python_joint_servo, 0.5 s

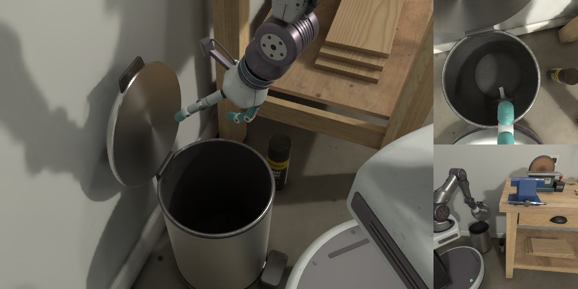R joints -32 51 123 -21 119, 406 218 542, 38 24 -89, 9 -97 -22, 119, tips 0 -93 106, 80 46 108, -11 6 123. Torso joints 353. Camera -79 404 1086, 60 -20 -78, -37 -93 -4
arm.servo_j([-0.559, 0.883, 2.151, -0.362, 2.085])
arm.gripper.move(0.119)
arm.move_thumb(0.000, -0.093, 0.106)
arm.move_index(0.080, 0.046, 0.108)
arm.move_middle(-0.011, 0.006, 0.123)
torso.move(0.353)

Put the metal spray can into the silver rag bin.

arm.servo_j([-0.560, 0.867, 2.157, -0.352, 2.086])
arm.move_thumb(0.000, -0.095, 0.106)
arm.move_index(0.081, 0.047, 0.106)
arm.move_middle(-0.010, 0.007, 0.123)
torso.move(0.299)
